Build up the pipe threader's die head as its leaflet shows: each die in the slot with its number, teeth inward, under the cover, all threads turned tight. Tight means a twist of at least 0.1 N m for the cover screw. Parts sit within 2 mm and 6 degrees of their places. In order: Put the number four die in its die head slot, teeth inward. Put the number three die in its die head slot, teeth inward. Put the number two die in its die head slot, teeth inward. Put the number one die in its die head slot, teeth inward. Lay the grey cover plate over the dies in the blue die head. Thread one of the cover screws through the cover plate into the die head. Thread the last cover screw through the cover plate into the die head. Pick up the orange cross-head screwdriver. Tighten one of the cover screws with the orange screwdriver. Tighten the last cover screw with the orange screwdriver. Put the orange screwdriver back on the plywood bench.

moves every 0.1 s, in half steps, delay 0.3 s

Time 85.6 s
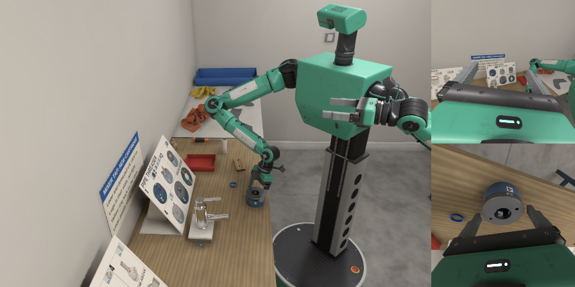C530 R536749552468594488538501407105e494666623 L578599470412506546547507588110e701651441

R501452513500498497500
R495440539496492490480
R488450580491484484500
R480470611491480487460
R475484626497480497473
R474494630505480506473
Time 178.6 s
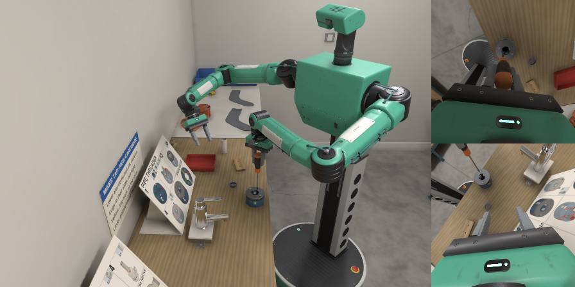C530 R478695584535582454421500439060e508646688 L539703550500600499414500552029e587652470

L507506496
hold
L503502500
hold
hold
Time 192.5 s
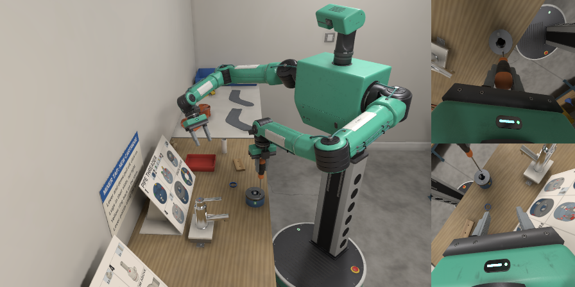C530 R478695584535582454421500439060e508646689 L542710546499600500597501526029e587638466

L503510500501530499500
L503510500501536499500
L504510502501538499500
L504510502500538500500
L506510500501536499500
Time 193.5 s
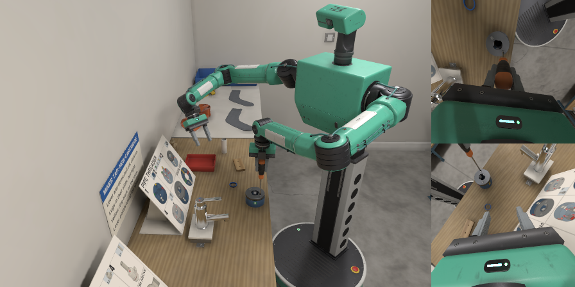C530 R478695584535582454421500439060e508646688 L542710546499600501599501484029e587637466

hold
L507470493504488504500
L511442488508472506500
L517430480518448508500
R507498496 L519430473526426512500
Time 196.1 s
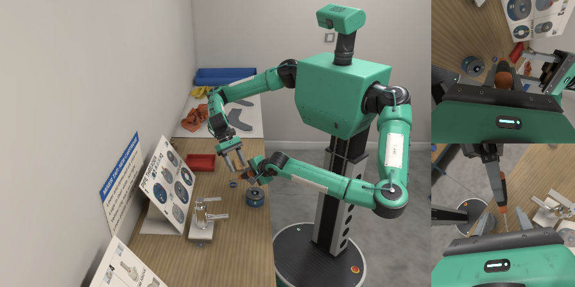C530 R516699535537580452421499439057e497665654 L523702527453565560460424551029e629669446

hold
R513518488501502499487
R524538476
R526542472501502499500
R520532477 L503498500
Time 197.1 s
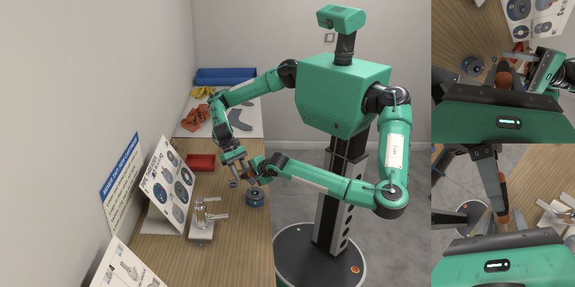C530 R521708529537580452420501440044e498670649 L523702527453564560461424551029e629669446

hold
R503498500500500500460
R503498500500500500460
R503498500500500500462
hold
hold
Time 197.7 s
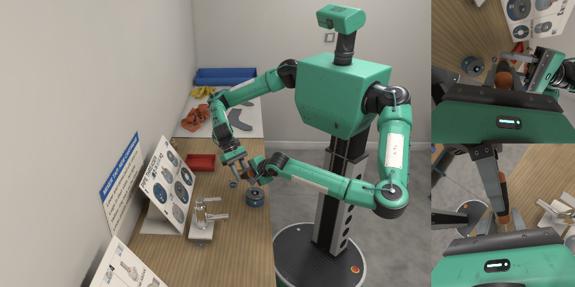C530 R521709530537580452420501440028e498670649 L523702527453564560461424551029e629669446

hold
hold
hold
L503498500500500500521
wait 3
L509488492
L524472476
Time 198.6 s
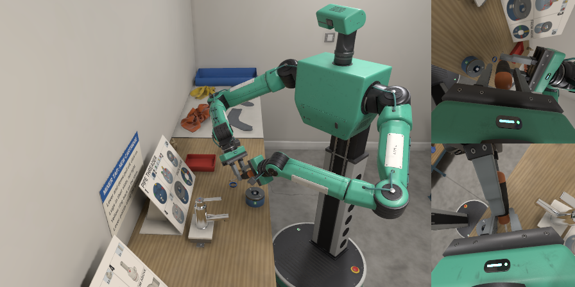C530 R521709530537580453420501440027e498670649 L523702527453565560461424551050e629669446

L540456454497500500500
L555446435495500497503
L564454422491500492508
L570474414488500489500
R497500518501502499500 L576492408484500488500
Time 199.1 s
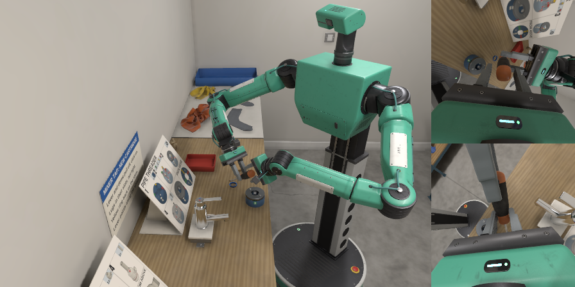C530 R521709530537580452420501440027e498670649 L527697522453565559460424551050e634666442

R487506549504506499500 L575502407482500486500e574458478
R478512584510514496500 L570504414485502486500e568460483
R472516610515522492500 L563504426487502488500
R467518625520530490500 L550504442489500491503
R465520627525534489500 L537500457493500495500
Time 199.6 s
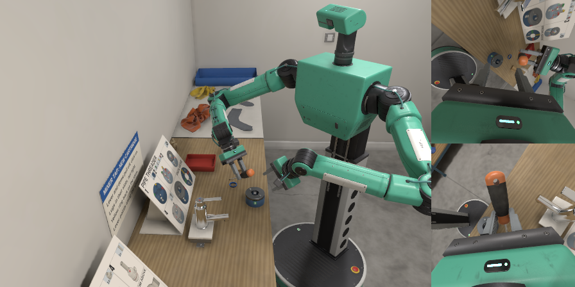C530 R520709534537580453419503441027e499669653 L545691498459576551454435560058e654654434

R465520627525536489500 L523500472497500497500
R467520625525540489500 L511500488499500499500
R465520627528542489500 L503500497
R465520627528544489500
R464520628527548492500
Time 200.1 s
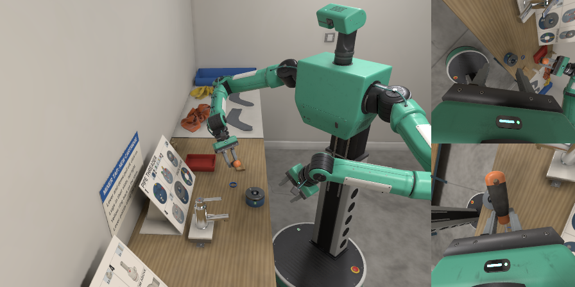C530 R511714566532585459407519468027e506657680 L557692484464582545450443565061e666649433

R467520625527550492500
R467518625526550493500
R465518627527552495500
R465520627526554496500
R465520627524554497500
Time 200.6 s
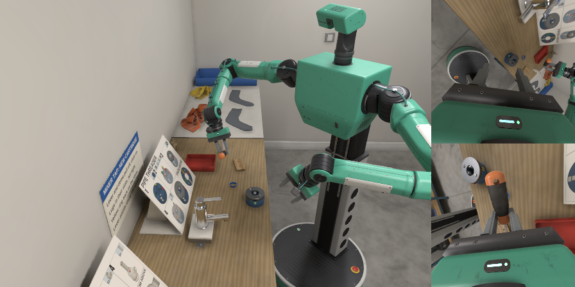C530 R501720600524592468406530515027e517639700 L557692483465582545450443565061e666649433

R465518630524554497500e534450526
R465518630523554499500
R465518624520554501500
R467518625518552503500
R465518627518550503500
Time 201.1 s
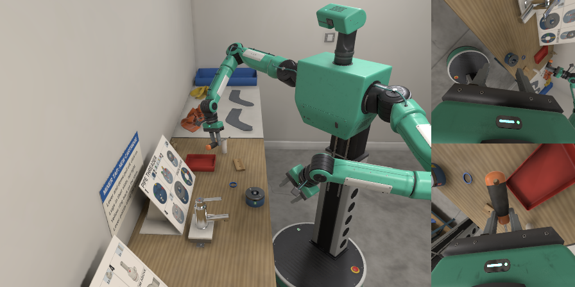C530 R492726634515597480427525564027e527621710 L557692483465582545450443565061e666649433

R465518627515548502500
R467518625514546504500
R468518627512544505500
R469530619511540506500
R469550610511538506500
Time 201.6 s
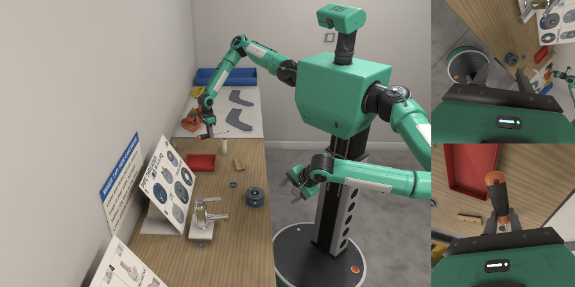C530 R482731668507599491466511593027e533612712 L557692483465582545450443565061e666649433

R478572586510530505500
R488586550505516503500
R497582521503506503500
R501562504
R503536497
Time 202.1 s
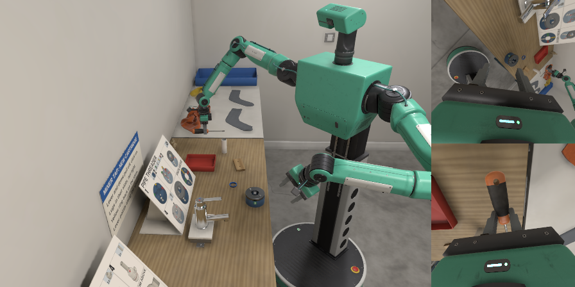C530 R474743698501600499501501600027e531616711 L557692484464582545450443565061e666649433

R503512497
hold
hold
hold
hold
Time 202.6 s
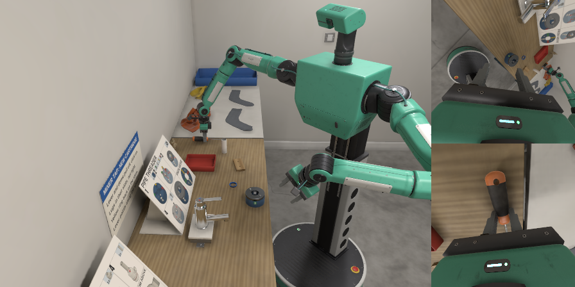C530 R473757701500600500504500600027e526626709 L557692483465582545450443565061e666649433

hold
R503496497
hold
L503500497
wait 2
L503498500
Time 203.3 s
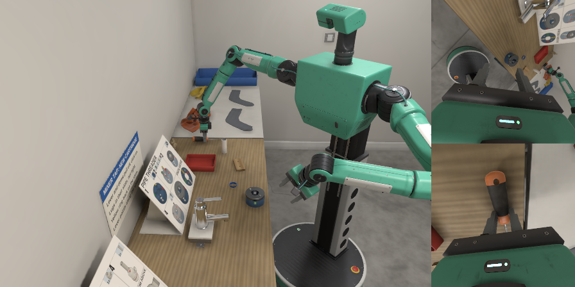C530 R473757701500600500504500600027e526626709 L557692483465582545450443565061e666649433

R503502500
R503506500
R503508500
R503506500
R503506500
R503506500
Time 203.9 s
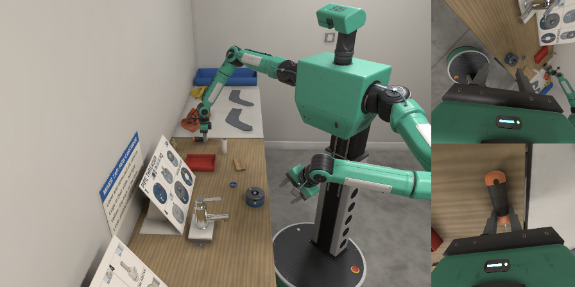C530 R473758701500600500504500600027e526626709 L557692483465582545450443565061e666649433

R503496500
hold
hold
hold
hold
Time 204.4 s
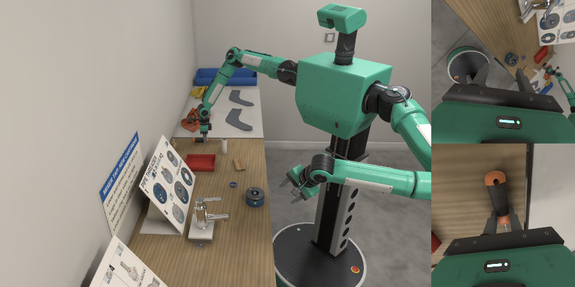C530 R473759701500600500504500600027e525627708 L557692483464582545450443565061e666649433

hold
R501498499500500500515
hold
hold
hold
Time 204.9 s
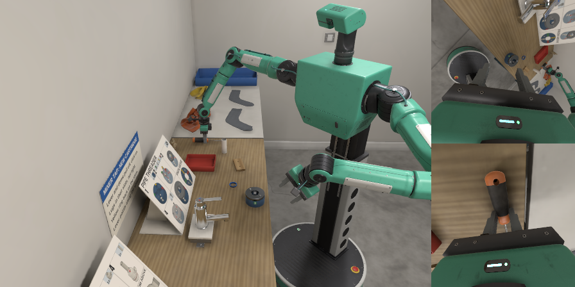C530 R473759701500600500504500600027e525627708 L557692483465582545450443565061e666649433

R503486500
R503456500
R504424499503500503511
R515398492505500509500
R529388485508500515512
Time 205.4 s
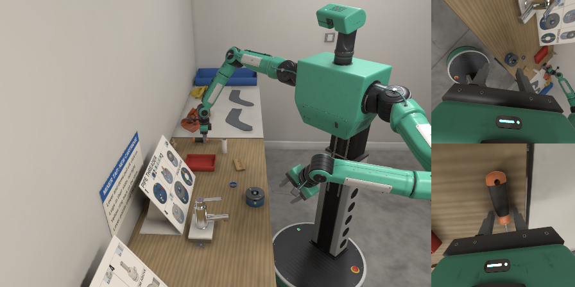C530 R473759700500600500504500600042e525627708 L557692483465582545450443565061e666649433

R544398474509500516500
R552422468509500513500
R546448473506500510500
R531468481
R516486491
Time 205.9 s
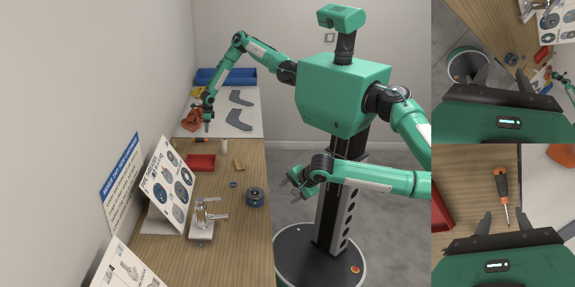C530 R478734698491599505504495600055e535604712 L557692483465582545450443565061e666649433

hold
hold
hold
hold
R503496500
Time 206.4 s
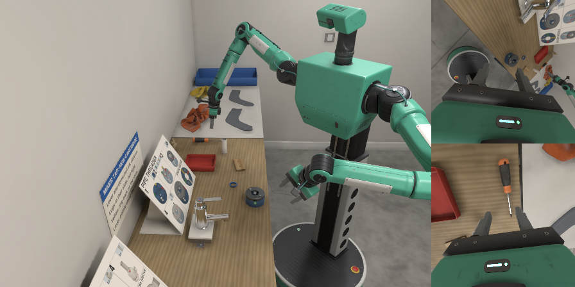C530 R485727693486599508504492600055e539596712 L557692483465582545450443565061e666649433

R504498502
R504498502501500501500
hold
hold
hold
hold
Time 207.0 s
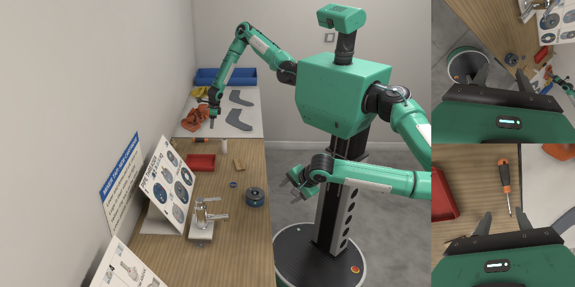C530 R485727693486599509504492600055e539595712 L557692483465582545450443565061e666649433

hold
hold
hold
hold
hold
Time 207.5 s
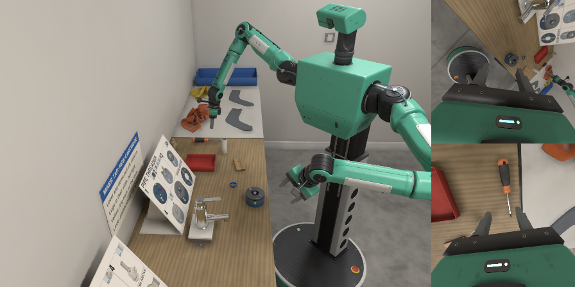C530 R485727693486599509504492600055e539595712 L557692483465582545450443565061e666649433

hold
hold
hold
hold
hold
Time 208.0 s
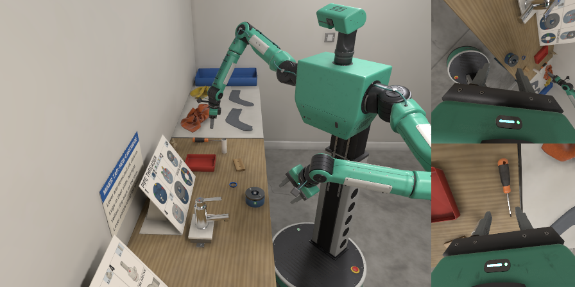C530 R485727693486599509504492600055e539595712 L557692483465582545450443565061e666649433

done
